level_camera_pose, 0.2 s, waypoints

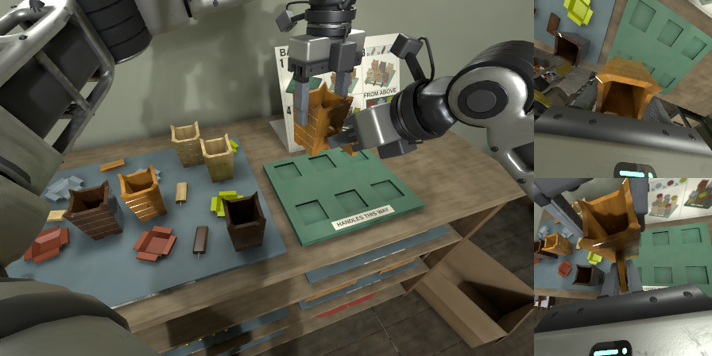R 124 247 339, -41 71 57, 86 9 51, 14. L 95 224 390, 4 99 -12, 86 2 51, 71. Base. Head 26 45. Camera 1339, 0 71 71, 100 0 0
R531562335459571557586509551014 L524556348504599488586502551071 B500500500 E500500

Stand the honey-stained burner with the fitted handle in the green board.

R531562335463571559586502552000 L524556348506599489587500550092
